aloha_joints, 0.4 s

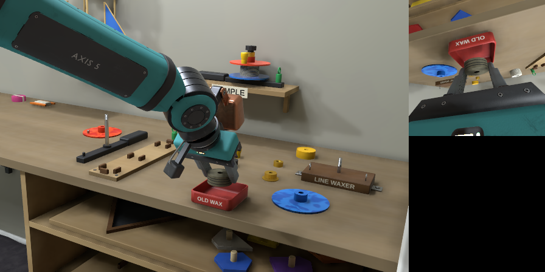R joints 4 -19 136 30 29 -44, 557 18 59, 61 20 -77, -31 95 0, 49. Camera -42 -544 370, 67 69 -28, 72 -69 4
[0.072, -0.331, 2.367, 0.520, 0.507, -0.774, 0.44]

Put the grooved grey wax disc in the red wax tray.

[0.062, -0.293, 2.405, 0.584, 0.432, -0.836, 0.37]
